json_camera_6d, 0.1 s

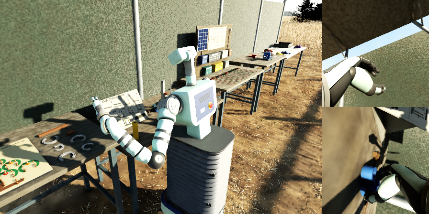R -48 10 2068, 0 36 93, -100 2 -1, 36, tips 13 14 105, 20 63 106, 6 62 105. L -358 -22 1109, -42 -16 90, 42 84 34, 33, tips 13 -17 104, 20 -62 105, 6 -62 105. Base. Camera 883, -2 -91 -41
{"right": {"position": [-0.048, 0.010, 2.068], "rotation": [0.017, 0.932, -0.361, -1.000, 0.016, -0.008], "gripper": 0.036, "thumb": [0.013, 0.014, 0.105], "index": [0.020, 0.063, 0.106], "middle": [0.006, 0.062, 0.105]}, "left": {"position": [-0.358, -0.022, 1.109], "rotation": [0.804, -0.523, 0.284, 0.424, 0.838, 0.343], "gripper": 0.033, "thumb": [0.013, -0.017, 0.104], "index": [0.020, -0.062, 0.105], "middle": [0.006, -0.062, 0.105]}, "base": [0.000, 0.000, 0.000]}

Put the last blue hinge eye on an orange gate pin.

{"right": {"position": [-0.048, 0.010, 2.068], "rotation": [0.017, 0.932, -0.361, -1.000, 0.016, -0.008], "gripper": 0.029, "thumb": [0.013, 0.019, 0.105], "index": [0.020, 0.057, 0.106], "middle": [0.005, 0.062, 0.105]}, "left": {"position": [-0.358, -0.022, 1.109], "rotation": [0.804, -0.523, 0.284, 0.424, 0.838, 0.344], "gripper": 0.033, "thumb": [0.013, -0.017, 0.105], "index": [0.020, -0.061, 0.105], "middle": [0.006, -0.062, 0.105]}, "base": [0.000, 0.000, 0.000]}
